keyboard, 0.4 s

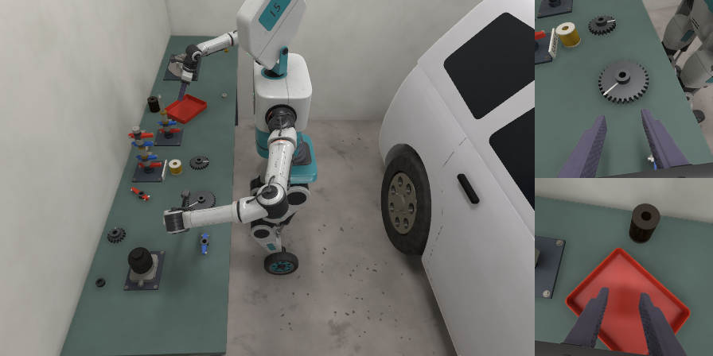R -416 1018 1498, -37 93 -2, -4 0 100, 45. L -242 1037 746, 1 76 65, 100 0 -1, 51. Base. Camera 1129, 3 74 67, 100 -4 0

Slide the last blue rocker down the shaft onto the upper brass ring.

L> d33 f15 s75 e9
